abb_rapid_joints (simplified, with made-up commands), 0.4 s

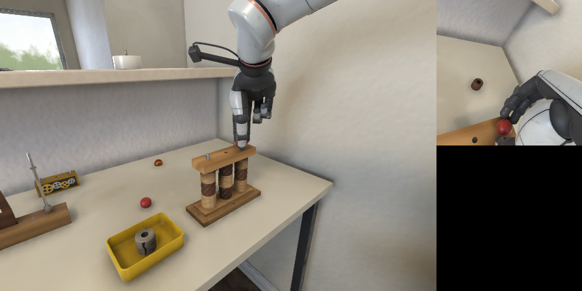R joints 4 -10 113 -47 62 38, 546 -110 178, -2 1 -100, 69 -73 -2, 32, tips 22 40 177, 34 93 178, 9 93 178, -14 57 92, -30 56 80. Torso joints 347. Base. Camera 186 276 360, 72 -60 -36, -65 -76 -1
MoveAbsJ [4.4,-10.3,112.9,-46.7,62.4,38.1], v10, fine, tool0;
g_MoveTo 32.5;
Set_thumb [21.5,39.5,176.5];
Set_index [34.1,93.3,178.1];
Set_middle [8.8,93.3,178.0];
Set_ring [-14.0,57.2,92.1];
Set_little [-30.5,55.7,80.2];
Set_torso [347.4];
Set_base [0.0,0.0,0.0];

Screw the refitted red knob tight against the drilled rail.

MoveAbsJ [13.4,-13.6,115.9,-19.3,48.1,-1.0], v300, fine, tool0;
g_MoveTo 32.2;
Set_thumb [21.8,39.6,175.7];
Set_index [34.0,93.3,178.1];
Set_middle [8.8,92.4,177.6];
Set_ring [-14.1,57.4,92.7];
Set_little [-29.9,55.8,84.6];
